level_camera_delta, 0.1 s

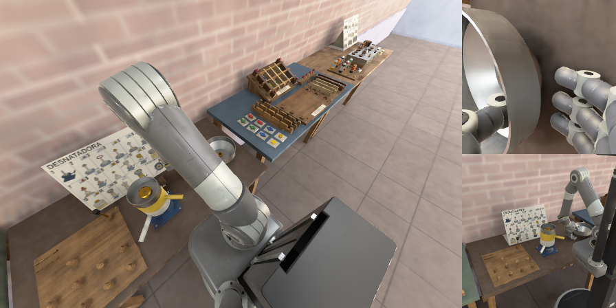R -128 750 502, 43 77 48, -51 64 -57, 30, tips 0 -28 176, 30 26 178, 0 26 178, -30 26 178. Base. Camera 793, 0 80 59, 100 0 0

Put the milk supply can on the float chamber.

R500500500500500500492t500505500i500496500m500495500r500495500 B500500500
